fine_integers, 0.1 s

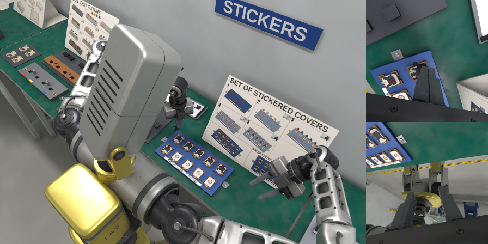R 315 -294 159, -47 47 -75, -27 -88 -39, 39. L 403 114 77, 1 0 -100, 84 -54 1, 0. Base. Camera -105 -349 899, 49 42 -76, 65 -76 0
31496,-29355,15884,-25599,2097,7477,3890,40320,11402,7672,27540,14978,101,0,0,0,0

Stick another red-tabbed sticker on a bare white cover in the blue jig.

31495,-29374,15891,-25596,2099,7473,3890,36854,8545,7372,26194,17201,-25,0,-1,6,2
